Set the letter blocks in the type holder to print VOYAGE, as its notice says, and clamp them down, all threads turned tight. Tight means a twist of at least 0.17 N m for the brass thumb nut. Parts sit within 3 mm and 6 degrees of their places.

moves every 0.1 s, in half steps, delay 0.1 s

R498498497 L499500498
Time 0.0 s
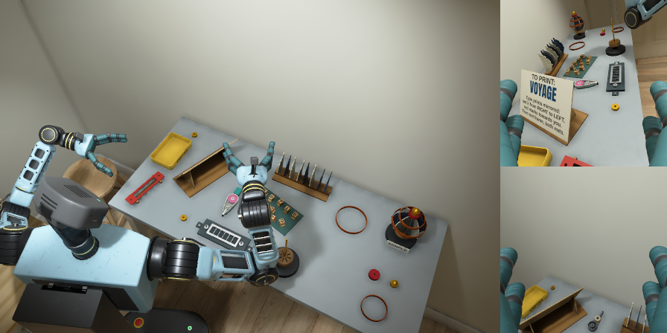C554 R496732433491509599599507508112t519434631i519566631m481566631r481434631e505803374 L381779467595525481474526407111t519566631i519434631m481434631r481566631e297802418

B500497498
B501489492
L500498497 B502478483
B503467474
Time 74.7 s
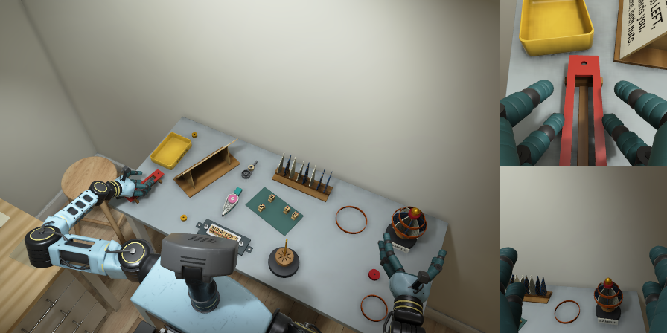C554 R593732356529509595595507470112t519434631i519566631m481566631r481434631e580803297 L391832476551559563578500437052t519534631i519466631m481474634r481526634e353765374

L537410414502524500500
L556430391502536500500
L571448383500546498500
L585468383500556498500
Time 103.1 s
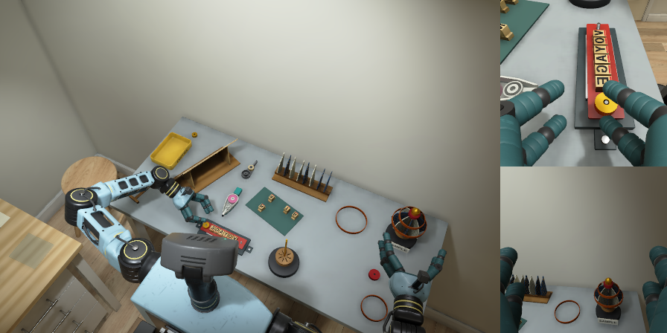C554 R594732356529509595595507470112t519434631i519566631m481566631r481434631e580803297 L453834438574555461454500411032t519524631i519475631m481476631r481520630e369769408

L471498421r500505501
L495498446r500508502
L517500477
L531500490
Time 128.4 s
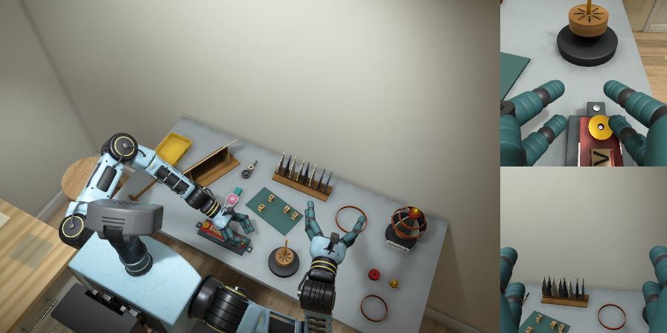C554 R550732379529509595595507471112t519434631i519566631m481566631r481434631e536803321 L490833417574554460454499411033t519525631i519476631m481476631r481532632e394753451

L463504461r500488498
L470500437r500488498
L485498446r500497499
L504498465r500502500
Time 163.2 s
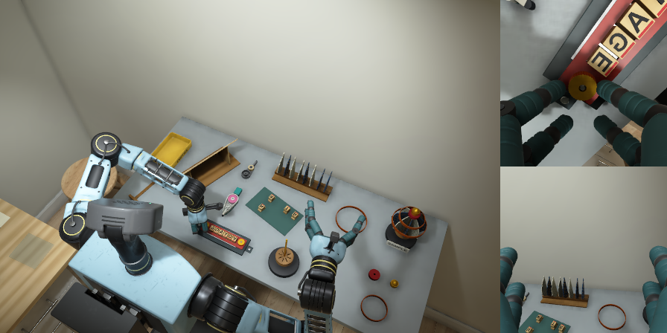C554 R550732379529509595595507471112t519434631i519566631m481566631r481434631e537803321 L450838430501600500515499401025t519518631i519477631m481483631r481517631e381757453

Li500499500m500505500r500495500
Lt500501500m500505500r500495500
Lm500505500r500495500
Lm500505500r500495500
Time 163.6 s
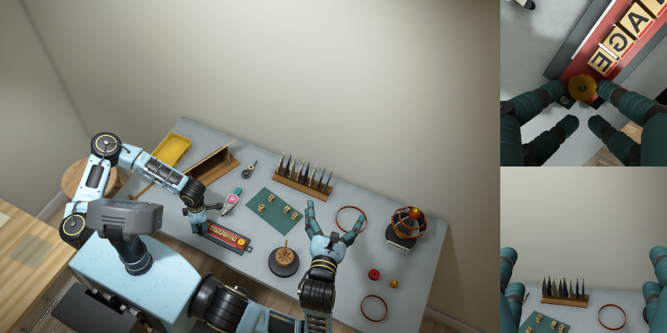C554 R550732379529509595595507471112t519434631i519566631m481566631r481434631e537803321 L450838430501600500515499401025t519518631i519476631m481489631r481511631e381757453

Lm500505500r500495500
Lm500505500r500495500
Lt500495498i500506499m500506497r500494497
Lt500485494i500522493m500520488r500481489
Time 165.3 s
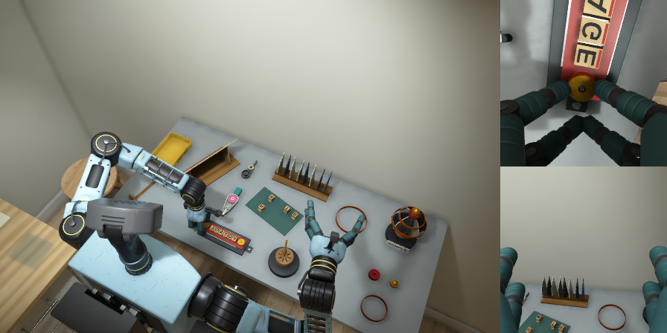C554 R550732379529509595595507471112t519434631i519566631m481566631r481434631e536803321 L450838432500600500466500406017t520515630i519482630m481495630r481505630e382757453

L501500508500548500500
L503500508500548500500
L503500506500548500500
L503500506500546500500e504496499
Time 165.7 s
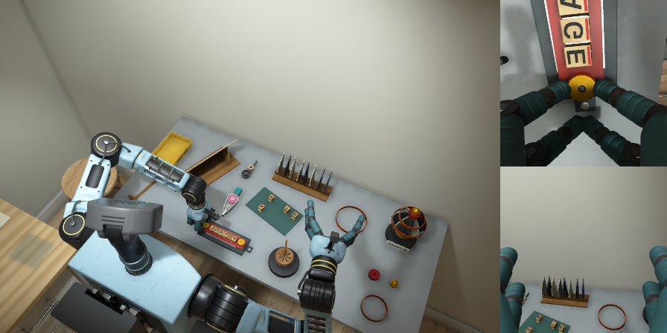C554 R550732379529509595595507471112t519434631i519566631m481566631r481434631e536803321 L451838434500600500442500419017t520515630i519482630m481495630r481505630e382757453

L503500506500546500500
L505500505500546500500
L504500503500542500500
L502500502500532500500i501533481
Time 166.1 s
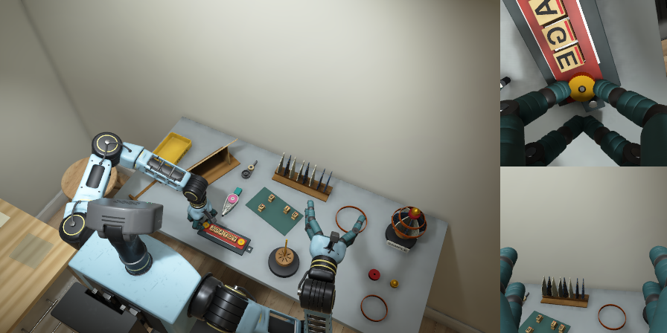C554 R550732379529509595595507471112t519434631i519566631m481566631r481434631e537803321 L452838435500600500422500438017t520515630i519482630m481495630r481505630e382757453

L502500502500524500500
L500500502500518500500
L500500500500516500500t498477488i501533481
L500500500500516500500i501533481
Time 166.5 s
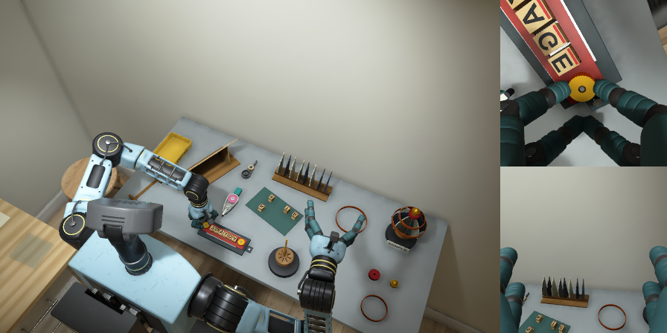C554 R550732379529509595595507471112t519434631i519566631m481566631r481434631e537803321 L452838435500600500414500449017t520515630i519482630m481495630r481505630e383757453

L500500500500514500500i502533481
Li502533481
Li502533481
L498500498500500500500i502533481
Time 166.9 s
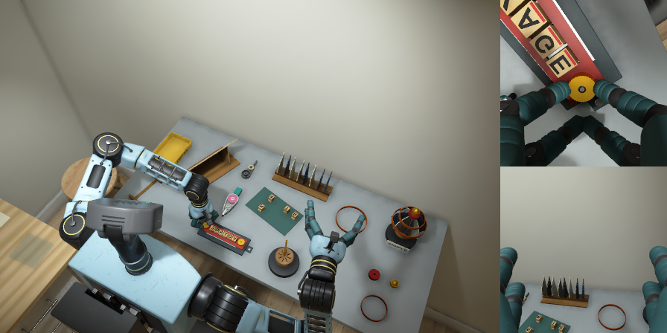C554 R550732379529509595595507471112t519434631i519566631m481566631r481434631e537803321 L453838435500600500411500455017t520515630i519482630m481495630r481505630e383757453

Li502533481
Li502533481
Li502533481
Li502533481
Li502533481
L498498500500506500500i502533481
L498498500500512498500i502533481
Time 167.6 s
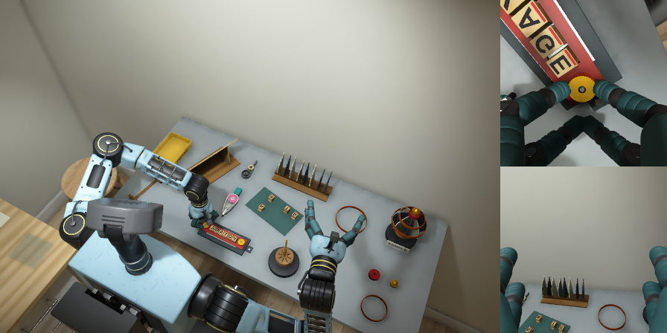C554 R550732379529509595595507471112t519434631i519566631m481566631r481434631e537803321 L452838435500600500411500454017t520515630i519482630m481495630r481505630e383757453

L500498500500518498500t498477489i502533481
L500498500500520498500i502533481
Li502533481
L498498500500508500500i502534481
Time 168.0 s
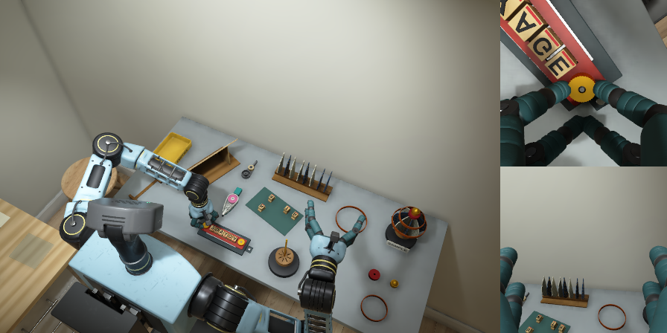C554 R550732379529509595595507471112t519434631i519566631m481566631r481434631e537803321 L453838435501600500408500461018t519515630i519481630m481495630r481505630e383757453

Li503534481
Li503534481
Li503534481
Lt499481492i502528486m500527482r500473482
Lt500492497i501511496m500511494r500489494
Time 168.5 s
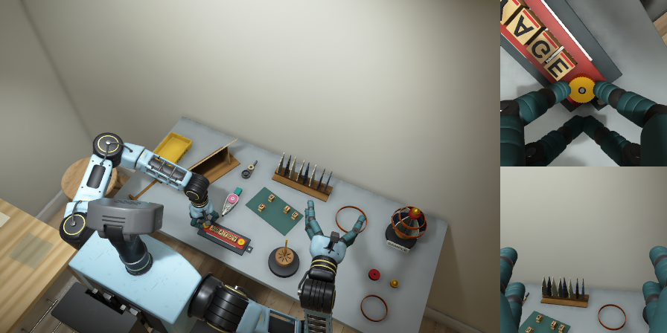C554 R550732379529509595595507471112t519434631i519566631m481566631r481434631e537803321 L453838435500600500407500463018t519515630i519481630m481495630r481505630e383758453

Lt500501500i500499500m500499500r500501500
Lt500503500i500497500m500497500r500503500
Lt500505500i500496500m500496500r500505500
Lt499510500i500491500m500484500r500516500
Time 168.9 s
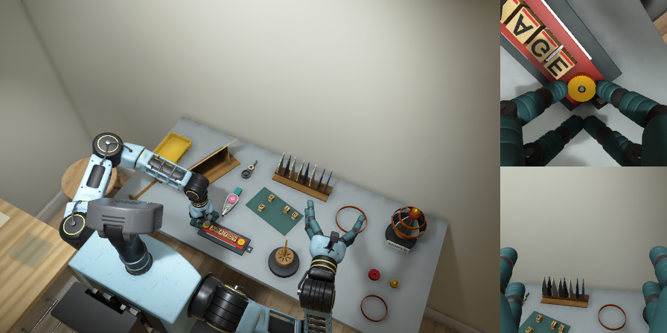C554 R550732379529509595595507471112t519434631i519566631m481566631r481434631e537803321 L453838435500600500407500464023t519518630i519478630m481492630r481508630e383757453

Lt499508501i500492501r500515501
Lt500502501i500497501m500487501r500512501
Li500503501
Li500504500r500503500
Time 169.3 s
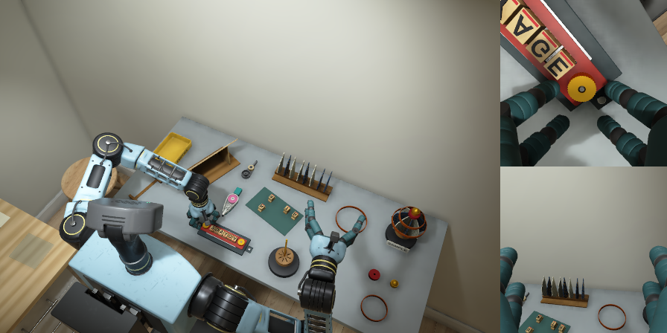C554 R550732379529509595595507471112t519434631i519566631m481566631r481434631e537803321 L453838435500600500407500464037t519525631i519472631m481478631r481522631e383757453

Lr500502500
Li500502500m500499500
Lt500501500i500502500
hold
L498500498500498500500
L494500497500478500500
L491500495500454500500
L487500494500434500500
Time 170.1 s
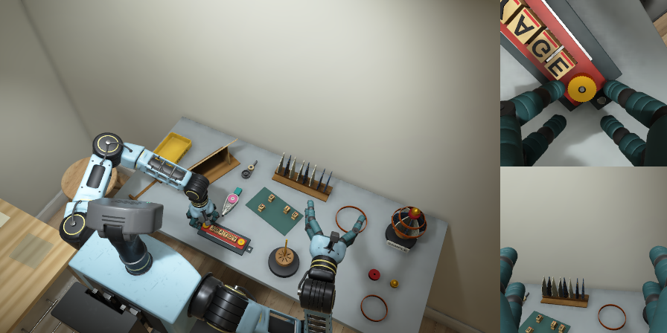C554 R550732379529509595595507471112t519434631i519566631m481566631r481434631e537803321 L453838435500600499408500461032t519525631i519476631m481476631r481524631e383757453

L489500493500428500500e494498501
L489500491500426500500e496496501
L491498491500428500500i500499500e496496501
L491498489500428500500e496498501
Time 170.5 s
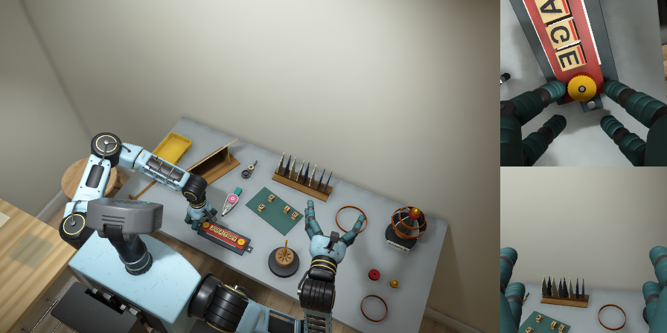C554 R550732379529509595595507471112t519434631i519566631m481566631r481434631e536803321 L451838434501600500432500427032t519525631i519476631m481476631r481524631e381757454

L492498489500428500500e498498500
L494500489500426500500e500500500
L496500486500426500500e502500500
L496500486500426500500e504500499
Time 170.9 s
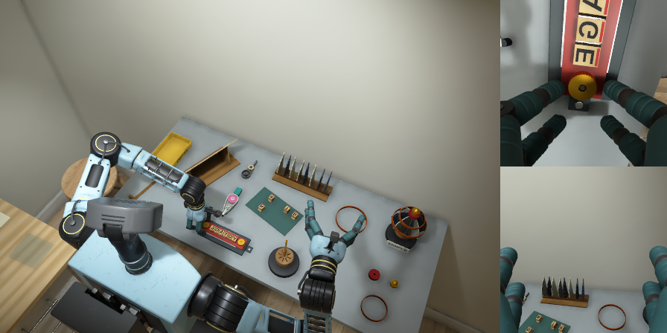C554 R550732379529509595595507471112t519434631i519566631m481566631r481434631e536804321 L450838432501600500470500405033t519525631i519476631m481476631r481524631e381757454

L498498488500430500500
L497498492500450500500
hold
hold
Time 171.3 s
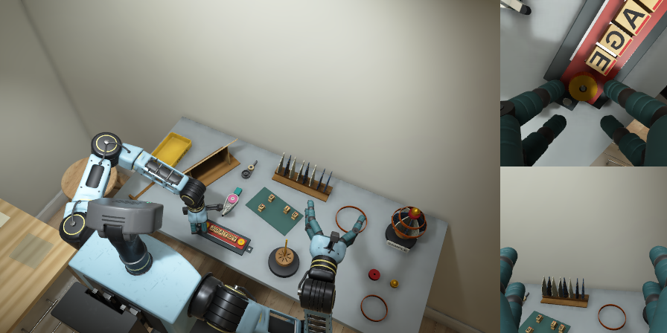C554 R550732379529509595595507471112t519434631i519566631m481566631r481434631e537803321 L450838431500600500511500401033t519525631i519476631m481476631r481524631e382757453

L498500498
hold
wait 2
Lt500495500i500505500m500506500r500495500
hold
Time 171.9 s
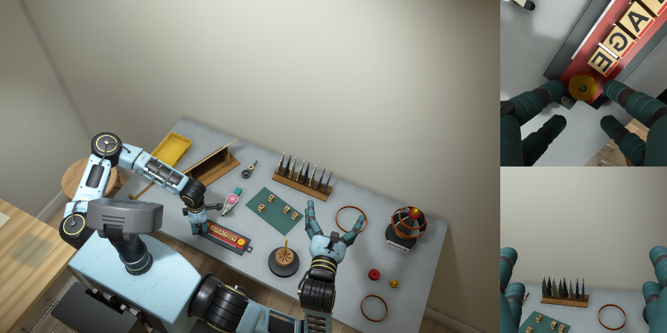C554 R550732379529509595595507471112t519434631i519566631m481566631r481434631e537803321 L450838430500600500514500401033t519525631i519476631m481476631r481524631e382757453

Lt499500500i500505500m500506500r500495500
Lt500502500i500499500m500506500r500495500
Li500497500m500506500r500495500
Lm500506500r500495500
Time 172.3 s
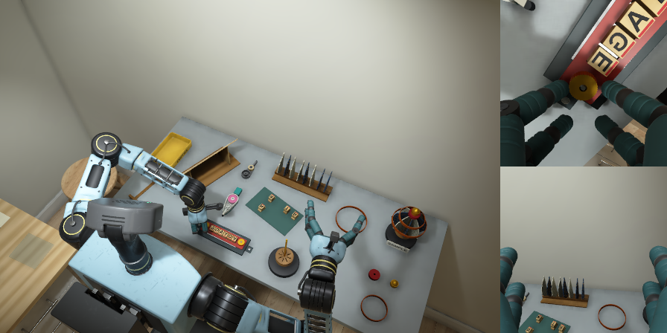C554 R550732379529509595595507471112t519434631i519566631m481566631r481434631e537803321 L450838430500600500514500401028t519523631i519479631m481483631r481518631e382757453

Lm500506500r500495500
Lm500506500r500495500
Lm500506500r500495500
Lm500506500r500495500
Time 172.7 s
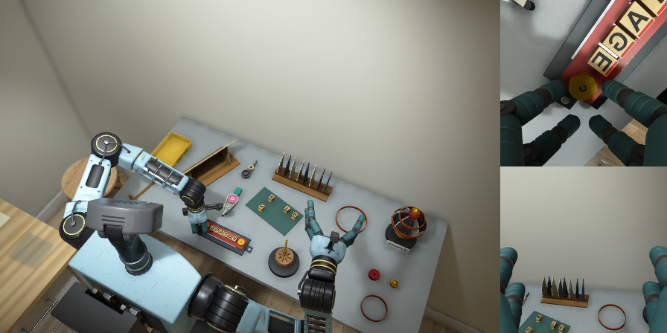C554 R550732379529509595595507471112t519434631i519566631m481566631r481434631e537803321 L450838430500600500514500401030t519524631i519477631m481490631r481512631e382757453

Lm500505500r500495500
Lr500495500
Lt500499500i500501500r500497500
Lt500490497i500515495m500515492r500487493
Lt500480493i500529488m500528482r500474484
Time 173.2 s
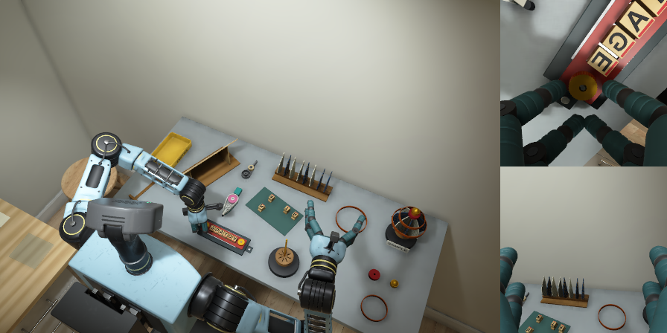C554 R550732379529509595595507471112t519434631i519566631m481566631r481434631e537803321 L450838430500600500514500401030t519524631i519477631m481494632r481508632e382757453

Lt500474488i500537479m500537471r500465473
Lt500478490i500534480
Li500534480r500465474
L498498498500506500500
L498500502500518498500i500535480
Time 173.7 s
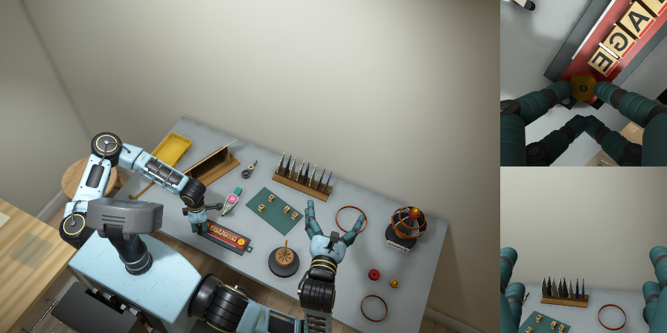C554 R550732379529509595595507471112t519434631i519566631m481566631r481434631e537803321 L450838430500600500514500401017t519516629i519483630m481497631r481506630e382757453

L499500504500532498500
L499500504500542498500
L499506504500546500500t500485493i500526485m500534474r500467476
L499506504500546502500i500528484m500535473r500466475
